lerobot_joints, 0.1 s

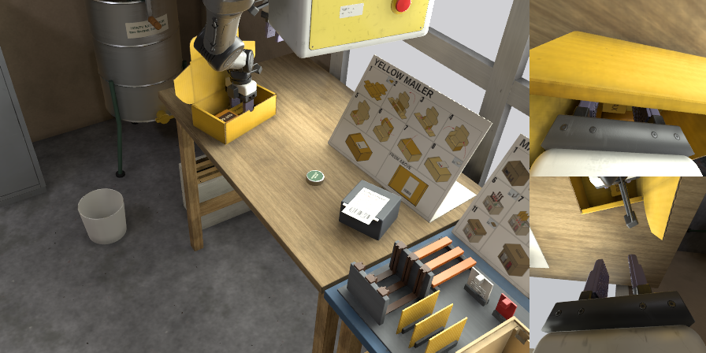R joints 72 17 -107 70 88 -60 -62, 558 -62 231, -6 12 -99, 90 44 0, 33. L joints 37 0 -61 33 38 -59 -30, 510 74 18, 0 0 -100, -90 -44 0, 50. Torso joints 611. Base. Camera -988 567 1059, 71 -27 -65, -35 -93 1
{"right_j1.pos": 72.3, "right_j2.pos": 16.5, "right_j3.pos": -106.7, "right_j4.pos": 69.6, "right_j5.pos": 88.2, "right_j6.pos": -60.5, "right_j7.pos": -61.9, "right_grip.pos": 36, "left_j1.pos": 37.0, "left_j2.pos": 0.0, "left_j3.pos": -61.1, "left_j4.pos": 33.0, "left_j5.pos": 38.1, "left_j6.pos": -59.4, "left_j7.pos": -30.2, "left_grip.pos": 53, "t1.pos": 610.6, "forward.pos": 0.0, "left.pos": 0.0, "turn_left.pos": 0.0}

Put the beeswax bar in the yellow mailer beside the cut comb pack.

{"right_j1.pos": 72.3, "right_j2.pos": 16.5, "right_j3.pos": -106.7, "right_j4.pos": 69.6, "right_j5.pos": 88.2, "right_j6.pos": -60.5, "right_j7.pos": -61.9, "right_grip.pos": 36, "left_j1.pos": 36.9, "left_j2.pos": 0.1, "left_j3.pos": -61.1, "left_j4.pos": 33.3, "left_j5.pos": 38.0, "left_j6.pos": -59.5, "left_j7.pos": -30.1, "left_grip.pos": 53, "t1.pos": 610.6, "forward.pos": 0.0, "left.pos": 0.1, "turn_left.pos": 0.0}
